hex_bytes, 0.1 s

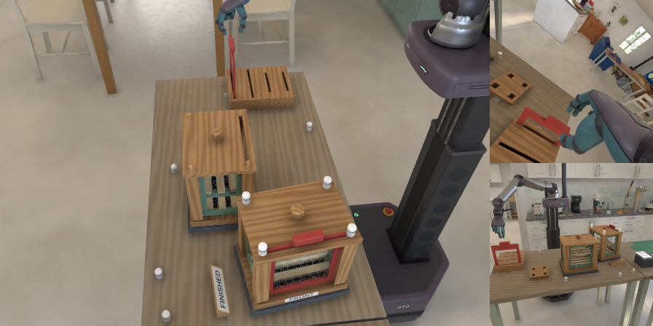R -45 807 1448, 0 100 -1, -99 0 -11, 43, tips 15 18 124, 24 75 126, 6 75 126, -10 41 66, -21 39 60. Base. Camera 1915, 0 72 70, 100 0 0

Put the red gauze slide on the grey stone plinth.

8037FB8178008008008E5800800800800800800800800800800800800800800800800800800
